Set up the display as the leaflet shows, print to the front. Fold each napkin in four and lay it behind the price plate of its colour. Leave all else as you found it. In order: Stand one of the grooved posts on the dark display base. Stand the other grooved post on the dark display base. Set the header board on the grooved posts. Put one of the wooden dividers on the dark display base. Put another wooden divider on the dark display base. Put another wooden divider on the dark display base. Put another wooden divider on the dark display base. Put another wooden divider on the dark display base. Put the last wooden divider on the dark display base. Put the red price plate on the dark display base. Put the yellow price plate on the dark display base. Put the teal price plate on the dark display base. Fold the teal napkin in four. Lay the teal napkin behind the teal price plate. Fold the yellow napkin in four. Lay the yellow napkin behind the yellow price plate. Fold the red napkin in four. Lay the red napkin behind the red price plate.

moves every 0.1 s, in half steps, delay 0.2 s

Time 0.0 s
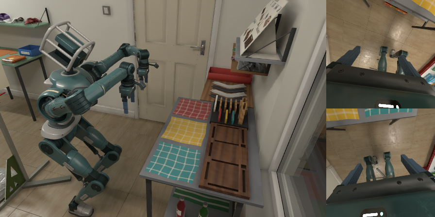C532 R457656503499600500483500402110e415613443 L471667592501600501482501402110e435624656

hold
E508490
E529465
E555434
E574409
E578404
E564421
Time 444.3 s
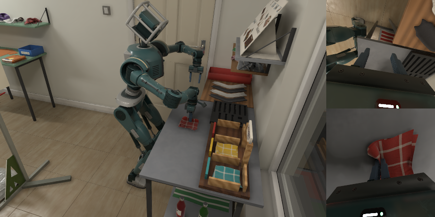C532 R549719561497599489472488405004e514644506 L567686652496599485595500470060e540638729

hold
hold
R499496498
R499488496
R499480496
R499474496
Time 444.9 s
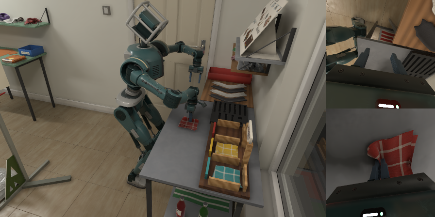C532 R549718560497599488472487405004e514643506 L567686652496599485595500470060e540638729

R498468494
R499464492
R497464490
R497468490
R498480494
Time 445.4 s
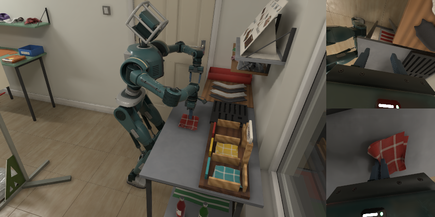C532 R549710559497599488472487405004e513640504 L567686652496599485595500470060e540638729

hold
hold
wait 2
R500490500
R500478500
R502458499
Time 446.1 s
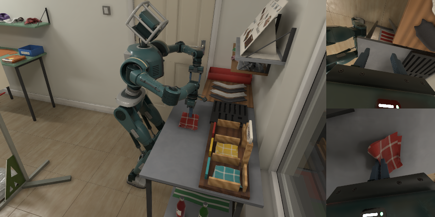C532 R548707558496599488472487405004e512637503 L567686652496599485595500470060e540638729

R501444497
R502436493
R505436488
R507440477500502500500
R509446463499502498500
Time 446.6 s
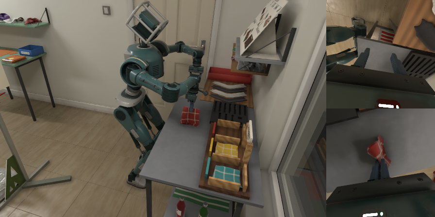C532 R549694557497599488472487405004e511632501 L567686652496599485595500470060e540638729

R512450454499502496500
R515452449
R515456449499500496500
R517458448499500496500
R521466447499502496500
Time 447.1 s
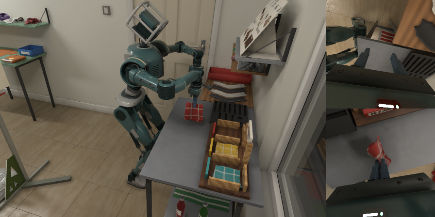C532 R552680546499599488470488405004e505625497 L567686652496599485595500470060e540638729

R526474443496502495500
R531486440496500495500
R535492438498498494500
R537496440
R538496437498500494500
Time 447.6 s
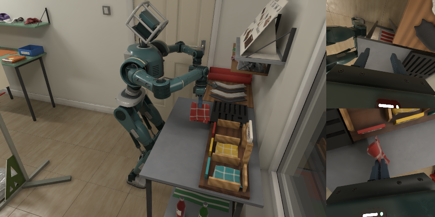C532 R558673532503599486469487406004e499622493 L567686652496599485595500470060e540638729

R539496439498500494500
R537496440498500494500
R537496440498500494500e497496499
R539496439498498494500e498492501
R542498442498498494500
